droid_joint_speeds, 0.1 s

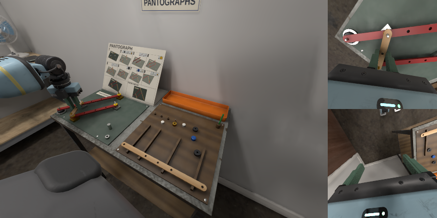R joints 154 48 -88 120 -59 101 -104, 384 -198 228, 0 0 -100, 0 100 0, 110. L joints 113 98 -80 85 -89 92 28, 352 683 43, 0 -1 -100, 65 -76 0, 20. Torso joints 329. Base. Head 34 39. Camera 210 48 414, 64 44 -63, 56 -83 0

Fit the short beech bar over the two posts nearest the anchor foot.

[0.00, 0.00, 0.00, 0.00, 0.00, 0.00, 0.00, 0.00, 0.00, 0.00, 0.00, 0.00, 0.00, 0.00, 0.00, 0.74, 0.000, 0.000, 0.000, 0.00, 0.00, 0.00]
